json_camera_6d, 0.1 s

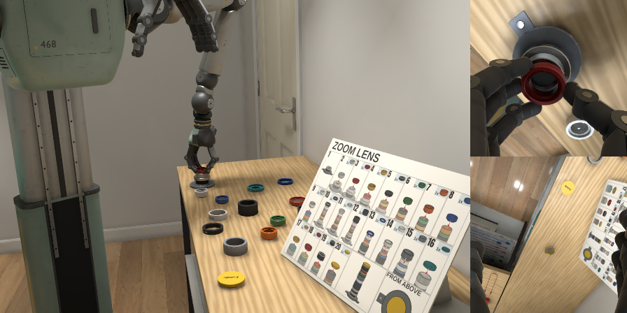R -112 -204 900, 4 97 24, 77 -19 61, 126, tips 0 -75 145, 23 74 147, 0 74 147, -23 74 147. L -115 42 1706, -3 96 27, 88 15 -45, 36, tips 0 22 143, 23 -24 146, 0 -31 147, -23 -13 143. Base. Camera 1363, -5 -97 -24
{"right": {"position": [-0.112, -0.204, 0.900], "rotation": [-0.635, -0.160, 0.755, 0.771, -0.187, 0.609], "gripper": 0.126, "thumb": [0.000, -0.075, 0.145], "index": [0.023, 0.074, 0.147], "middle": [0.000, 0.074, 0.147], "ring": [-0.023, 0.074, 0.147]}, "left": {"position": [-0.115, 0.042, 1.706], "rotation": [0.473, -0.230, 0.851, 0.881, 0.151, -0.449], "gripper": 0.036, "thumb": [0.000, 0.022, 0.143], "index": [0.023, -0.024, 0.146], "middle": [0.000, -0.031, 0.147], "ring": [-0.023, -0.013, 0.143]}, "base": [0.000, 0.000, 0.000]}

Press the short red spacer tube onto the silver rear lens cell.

{"right": {"position": [-0.112, -0.204, 0.900], "rotation": [-0.635, -0.161, 0.755, 0.771, -0.188, 0.609], "gripper": 0.126, "thumb": [0.000, -0.075, 0.145], "index": [0.023, 0.074, 0.147], "middle": [0.000, 0.074, 0.147], "ring": [-0.023, 0.074, 0.147]}, "left": {"position": [-0.114, 0.043, 1.706], "rotation": [0.473, -0.231, 0.850, 0.881, 0.150, -0.449], "gripper": 0.021, "thumb": [0.000, 0.011, 0.140], "index": [0.023, -0.016, 0.144], "middle": [0.000, -0.018, 0.143], "ring": [-0.023, -0.012, 0.142]}, "base": [0.000, 0.000, 0.000]}
